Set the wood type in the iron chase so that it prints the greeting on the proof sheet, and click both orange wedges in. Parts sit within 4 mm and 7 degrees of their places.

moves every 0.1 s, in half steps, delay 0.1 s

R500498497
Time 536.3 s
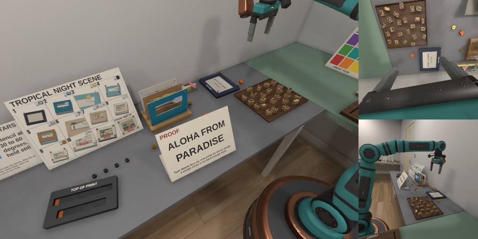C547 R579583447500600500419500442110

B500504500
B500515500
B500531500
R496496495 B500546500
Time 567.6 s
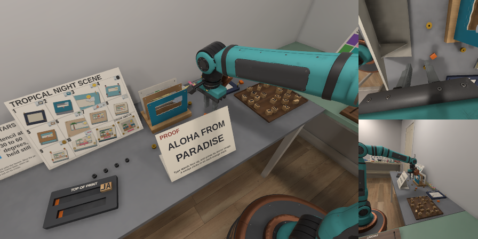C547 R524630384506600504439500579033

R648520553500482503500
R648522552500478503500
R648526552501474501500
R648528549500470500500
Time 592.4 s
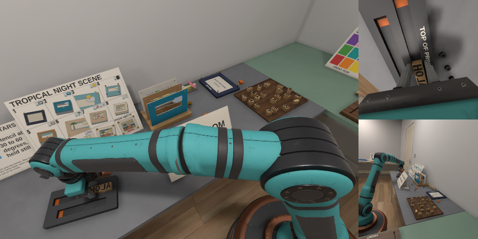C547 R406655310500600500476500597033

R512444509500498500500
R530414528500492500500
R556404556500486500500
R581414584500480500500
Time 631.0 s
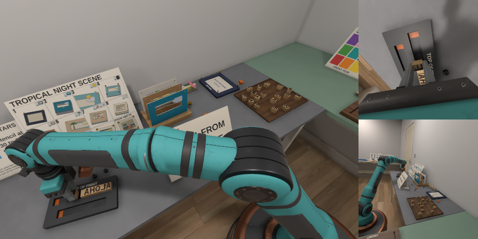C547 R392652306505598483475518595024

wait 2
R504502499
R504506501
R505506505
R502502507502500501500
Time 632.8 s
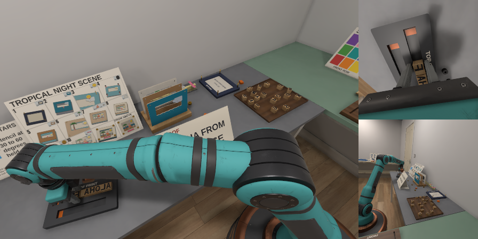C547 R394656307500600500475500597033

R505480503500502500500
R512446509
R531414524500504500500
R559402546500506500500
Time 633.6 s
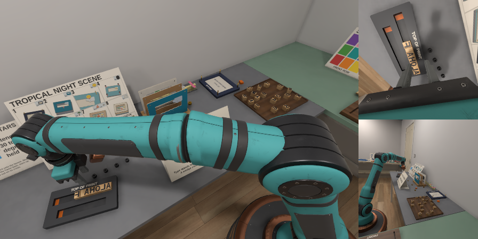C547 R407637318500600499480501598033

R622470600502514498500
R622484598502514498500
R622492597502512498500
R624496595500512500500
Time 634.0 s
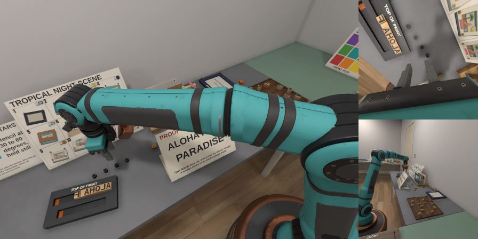C547 R428631335500600500488500599033

R625498597500512500500
R625498594500514500500
R624498596502514498500
R625496593502514498500
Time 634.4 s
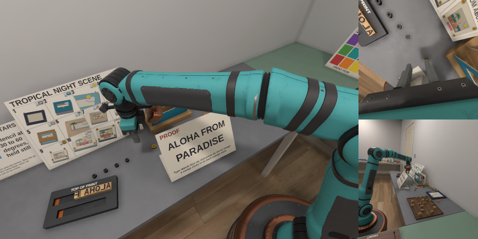C547 R450631352499600499496501600033

R626496594502512498500
R626496594500512500500
R626498593500512500500
R628498591502514500500
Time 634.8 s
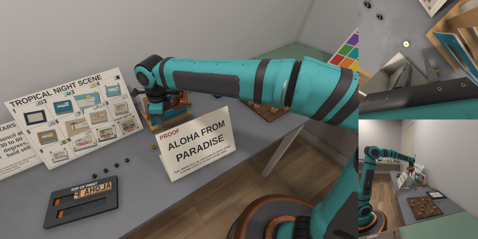C547 R472631369500600499504501600033

R628498588502514498500
R630496588502514498500
R630498589502514498500
R630498589502512500500
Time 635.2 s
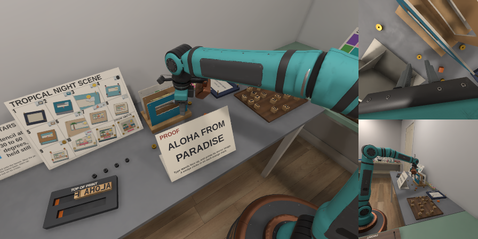C547 R494631385500600499512501599033

R630498586502512500500
R632498583500512498500
R631498583502514498500
R632498585502514498500
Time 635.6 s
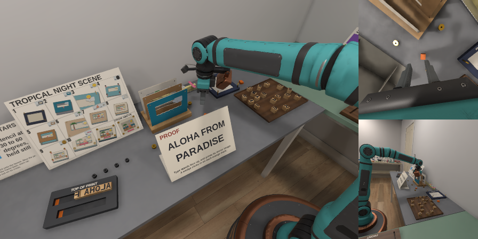C547 R517631400499600499520501598033

R633498583502514500500
R634498582500514498500
R634498582499512498500
R633498582501512498500
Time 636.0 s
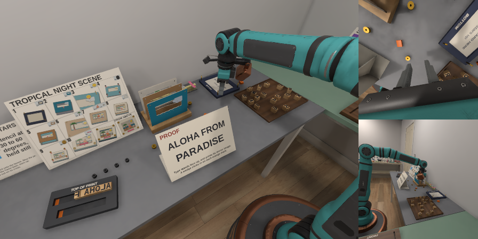C547 R540631415499600499528501596033

R634498579502512499500
R636498579502514499500
R636504579501514497500
R635516579501514497500
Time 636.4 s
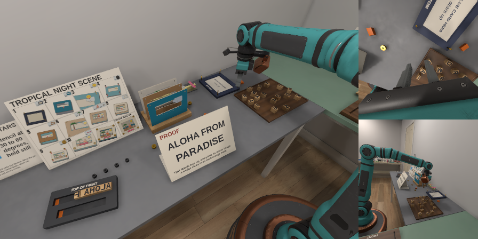C547 R564631429499600499535501593033

R633534578501512497500
R633556576502512499500
R621572568501512497500
R600578557501510497500
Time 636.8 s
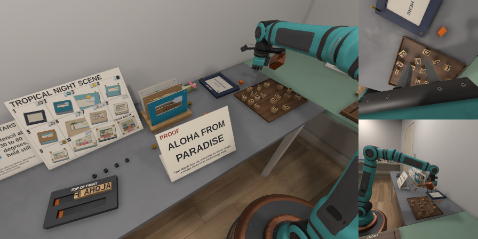C547 R588636443499600499543501590033

R566570538501506497500
R535554520
R512534505502502499500
hold
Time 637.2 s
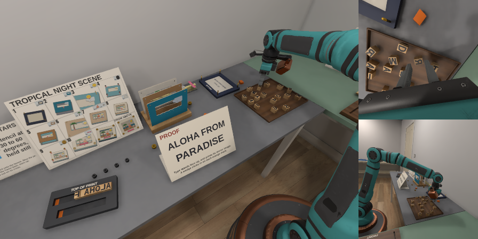C547 R602649451500600499547501588033

hold
hold
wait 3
R496498497
hold
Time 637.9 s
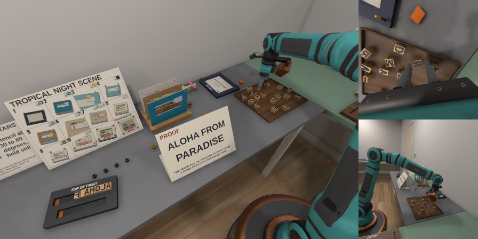C547 R602652451500600500547500588033

hold
hold
R498508496
R498520496500502500500
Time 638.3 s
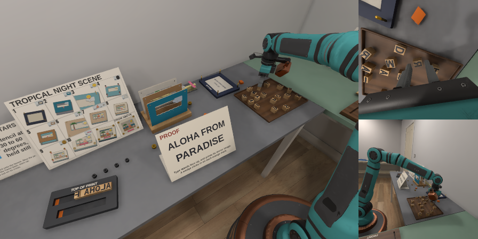C547 R602652451500600500547500588033

R496526497
R498522496
R498512496
hold
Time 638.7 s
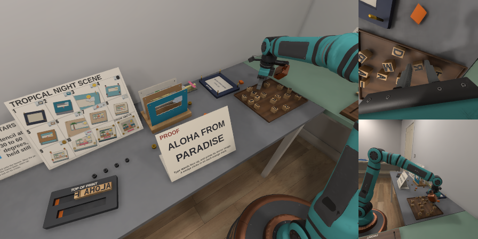C547 R602656451500600500548500588033

hold
R501498497500500500467
hold
hold
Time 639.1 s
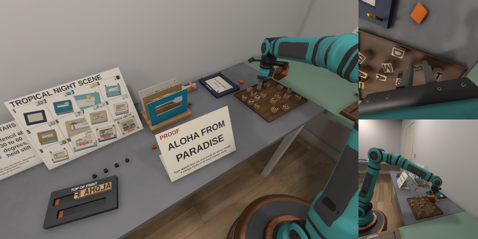C547 R602657451500600500548500588024

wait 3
R493462495
R482428487500498500500
R452400467500494500500
R425402445498492501500
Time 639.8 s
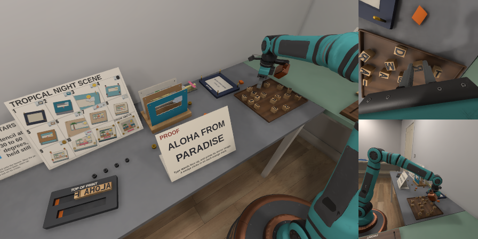C547 R601652451500600499548500588024

R395414427498490501500
R380428415496488502500
R371446410496486502500
R368460408497486504500
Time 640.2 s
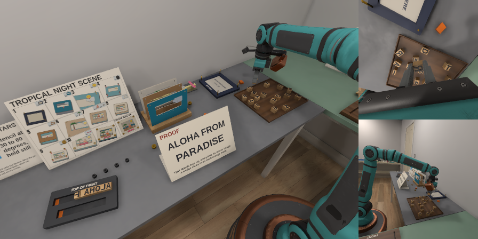C547 R585636440500600499543501590024

R367474408497486503500
R368486408497486503500
R367496409496486501500
R368500408496488501500
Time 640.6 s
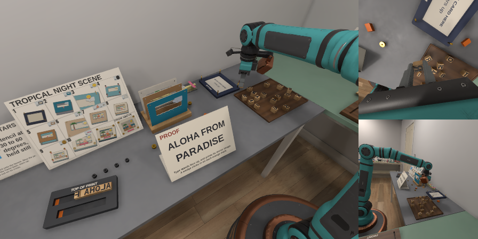C547 R561631424499600497535503594024

R368500406496488501500
R369498408495488504500
R367498409495486504500
R368498409497486503500
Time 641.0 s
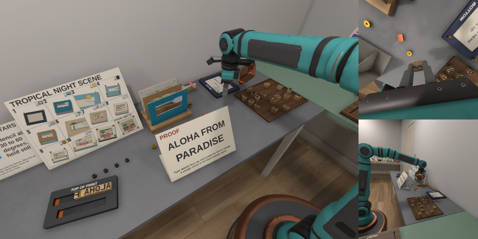C547 R538631408500600495528504596024

R366500409497486503500
R367500408497486503500
R367500408497486503500
R368500408496486501500
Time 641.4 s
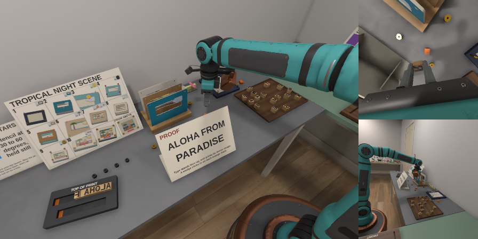C547 R515631392499600493519507598024

R368498409496488501500
R369498411494488501500
R369500410494488503500
R369500408496486502500
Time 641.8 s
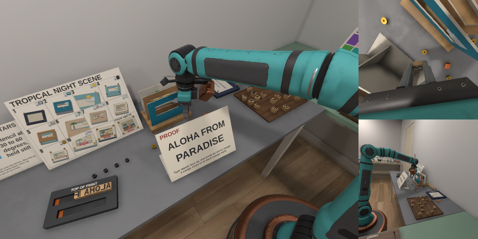C547 R491631376500600492512508599024

R367500408496486502500
R367498410496486502500
R369498411496486502500
R369500410496486502500
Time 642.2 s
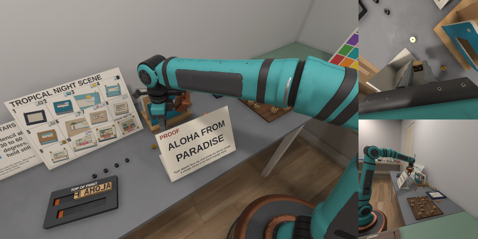C547 R468631360500599490503510599024

R369500409496488502500
R367500410496488502500
R369500410496488500500
R368500410496486500500
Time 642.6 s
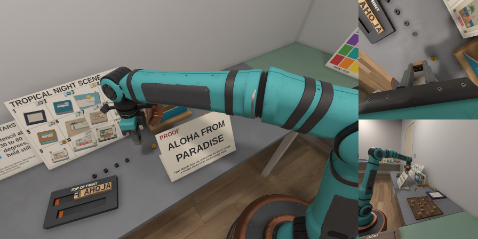C547 R445631344501599488495512599024

R370500409496486502500
R370500410496486502500
R371512411496488502500
R369526410494488501500
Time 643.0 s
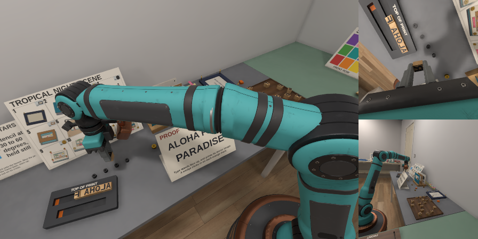C547 R422631328502599486487514598024

R370550411494488501500
R377566416496488501500
R396578429498488500500
R420576444498492502500
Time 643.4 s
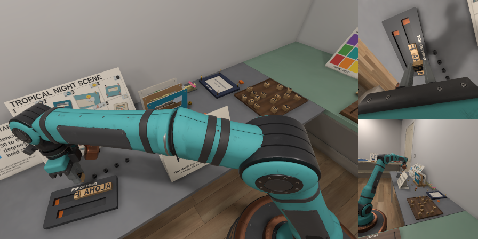C547 R398638313504599484480517597024

R454562467498494501500
R479542485
R497522497
hold
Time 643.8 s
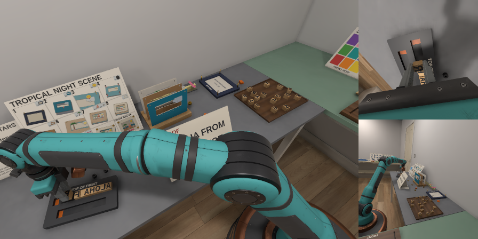C547 R387651305505598483475518595024

hold
hold
R502496499
hold
R504496499
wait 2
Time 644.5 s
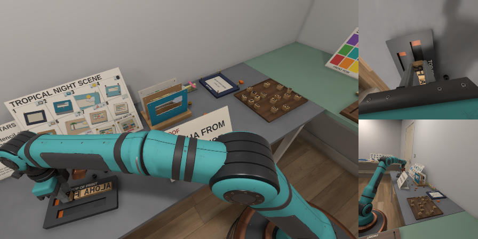C547 R387652305505598483475518595024

R504496499
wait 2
R504500501
R504506501
R503506505
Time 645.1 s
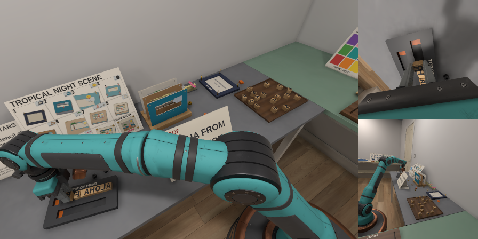C547 R387652305505598483475518595024

R502502507502500501500
R505502505510500503500
R506504502517500505500
R509508496525500507500
